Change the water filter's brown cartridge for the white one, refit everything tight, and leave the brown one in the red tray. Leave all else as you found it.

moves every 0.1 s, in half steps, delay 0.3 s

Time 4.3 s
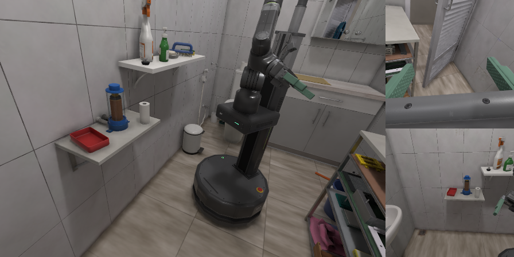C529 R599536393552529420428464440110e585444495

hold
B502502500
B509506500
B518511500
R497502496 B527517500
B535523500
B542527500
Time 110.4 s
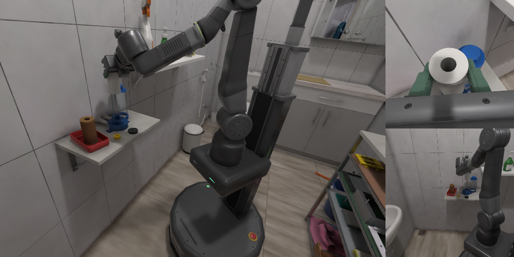C529 R422553437443559557571500570046e532473412

R503576499
R503558499
R503542499
R503528499
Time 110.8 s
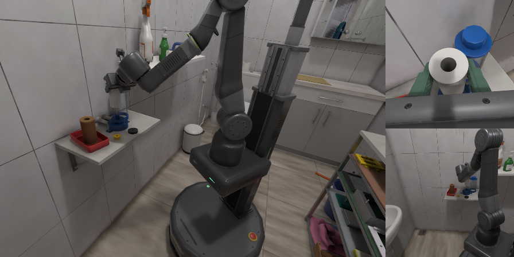C529 R422567438443559557571500570046e522475411

R500522500
R502518501
R502516501
R502512501
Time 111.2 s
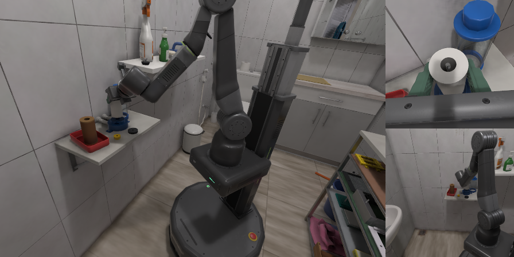C529 R422579437443559557571500571046e515477411

R500508500
hold
hold
R502502501500500500522
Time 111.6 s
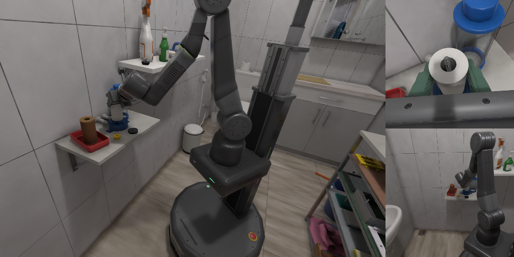C529 R422583437443559557571500571046e511478411

hold
hold
hold
hold
hold
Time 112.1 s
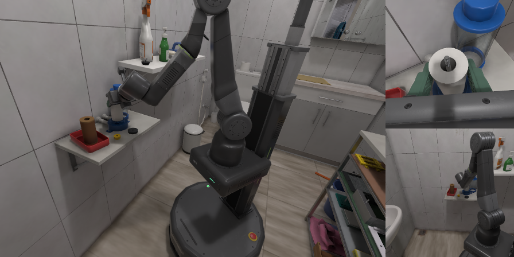C529 R422583437443559557571500571059e511478411

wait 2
R501500498
R502500496
R510498489
R521498479
R539504466
R556514459500500500494
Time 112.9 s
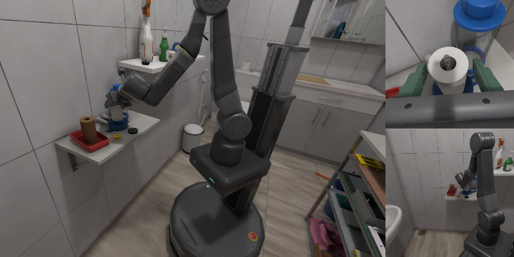C529 R422584437443559557571500571068e511479411

R567534464
R569554474
R555570487
R539574497
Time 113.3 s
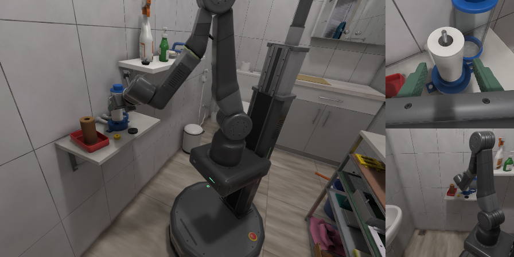C529 R429585431443559557571500571068e514477408

R521560504
R510536503
R504516502
hold
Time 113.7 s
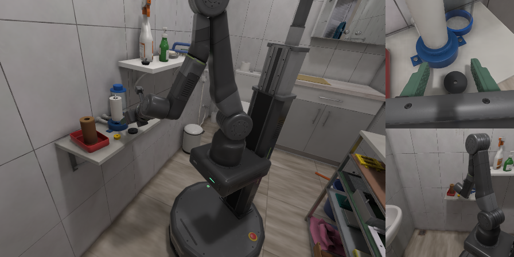C529 R441599427443558557571500571062e506481406

hold
hold
hold
R501502498
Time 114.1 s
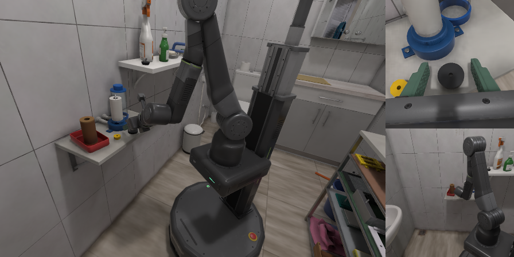C529 R442604428443559557571500571062e501483406

R501508498
R500514500
R502518501
R502516501
R502510501
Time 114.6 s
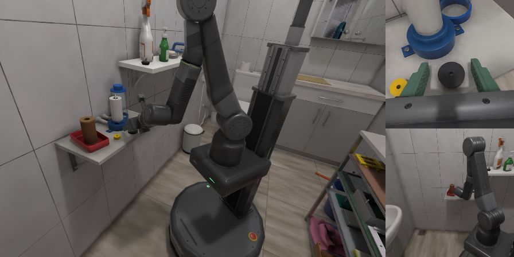C529 R442605428443559557571500571062e500484405

hold
hold
R501500498500500500473
hold
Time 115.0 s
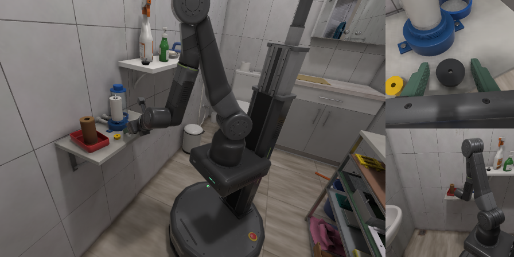C529 R442608428443559557571500571062e496486405

hold
R502498501
hold
hold
hold
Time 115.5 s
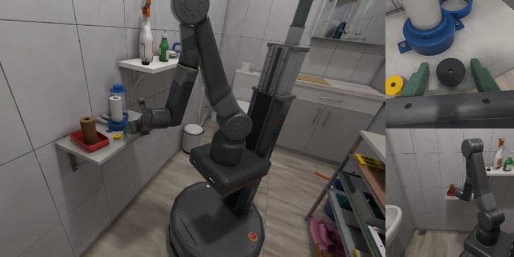C529 R442608428443559557571500571062e496486405

hold
R501498498502500501495
hold
R502500501500500500500
hold
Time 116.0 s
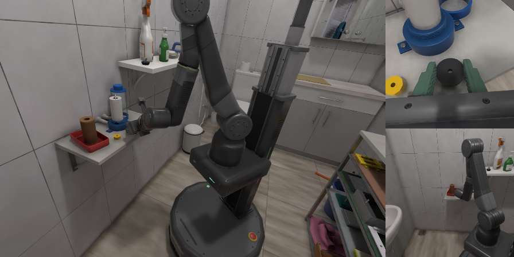C529 R442608428443559557571500571040e496486405

hold
R501486498
R501466498
R502438501
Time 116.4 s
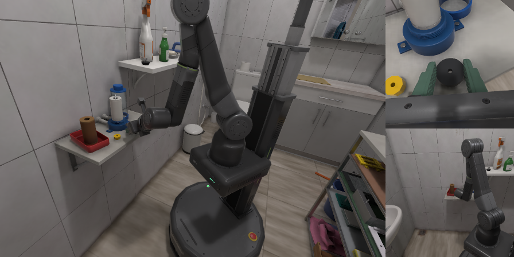C529 R442608428443559557571500571040e496486405

R502414501
R503396499
R501388498
R497386501
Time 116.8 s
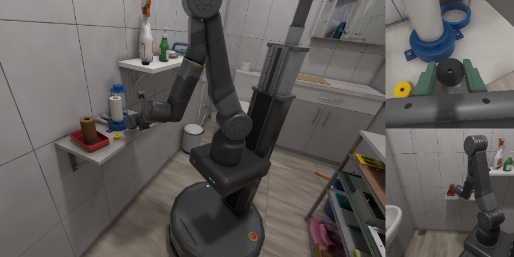C529 R442599428443559557571500571040e504482406

R491392504
R471412513
R451438523
R431468531
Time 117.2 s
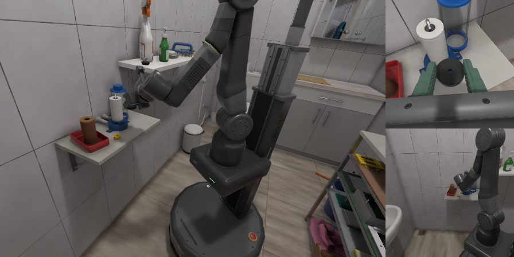C529 R441575428443559557571500571040e530473409

R426490532
R438506525
R461514516
R483514507
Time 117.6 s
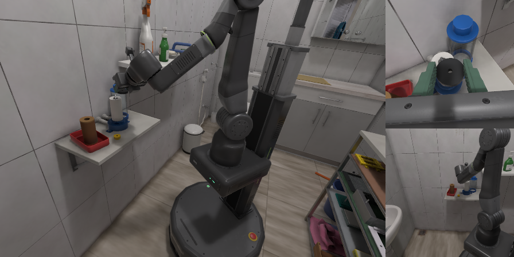C529 R430564433443559557571500570040e534472411

R496510503
hold
hold
hold
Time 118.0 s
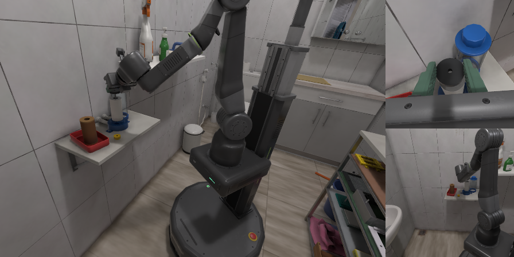C529 R422567436443558558571500570040e525474411

R503502499
R503504499
R503508499
R501510498
R501514498
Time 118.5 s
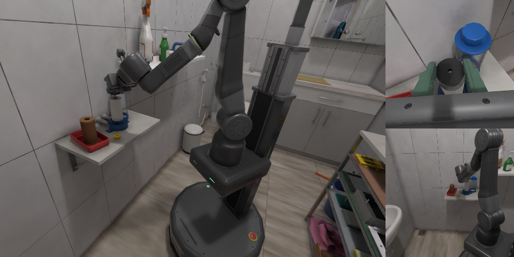C529 R423567436443558558571500571040e524474411

R501516498
R503516499
R503514499
R502510501
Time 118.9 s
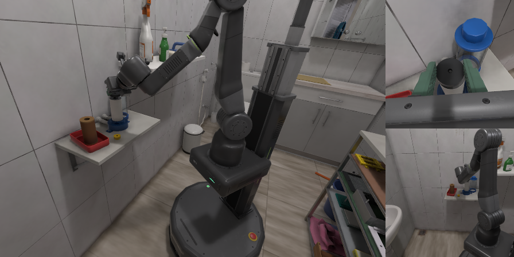C529 R423570436443558558571500571040e523475411

R503506499
hold
hold
R501500498500500500520
